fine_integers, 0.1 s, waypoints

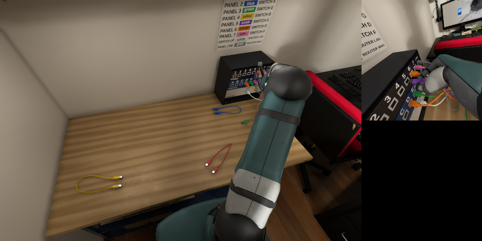R 680 -466 1019, 84 4 -54, 3 -100 -3, 2, tips 15 34 125, 16 58 126, 7 45 62. Base. Head -15 49. Camera 16 153 1562, 64 -17 -75, -26 -97 0
67965,-46595,101861,-27194,-115,-14929,217,1457,3430,12452,1611,5825,12605,654,4468,6214,0,0,0,-2585,8505

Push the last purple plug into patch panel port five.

68545,-46748,102061,-27167,166,-14300,29,1541,4340,12247,1711,4925,12305,648,4477,6303,2,0,-8,-2582,8500
